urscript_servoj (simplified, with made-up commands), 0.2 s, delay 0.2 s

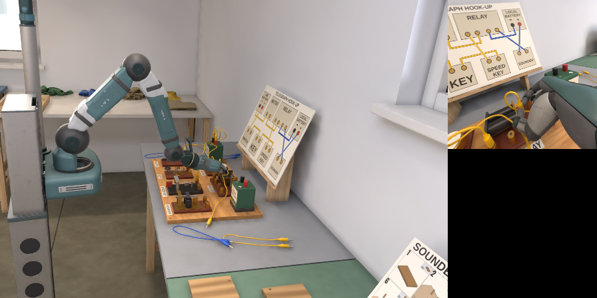R joints 5 35 128 -46 64, 636 -9 105, 64 49 -59, 63 -77 4, 1, tips 18 35 107, 19 57 108, 7 45 63. Torso joints 649. Base. Camera 0 -1443 755, 39 86 -33, 92 -39 7
servoj([0.0801, 0.6068, 2.2287, -0.7976, 1.1228])
rq_move(252)
set_thumb([0.018, 0.035, 0.107])
set_index([0.019, 0.057, 0.108])
set_middle([0.007, 0.045, 0.063])
set_torso([0.649])
set_base([0.000, 0.000, 0.0000])

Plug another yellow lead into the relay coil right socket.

servoj([0.0216, 0.6654, 2.1896, -0.8232, 1.1428])
rq_move(255)
set_thumb([0.021, 0.055, 0.093])
set_index([0.022, 0.040, 0.097])
set_base([0.000, 0.000, 0.0002])
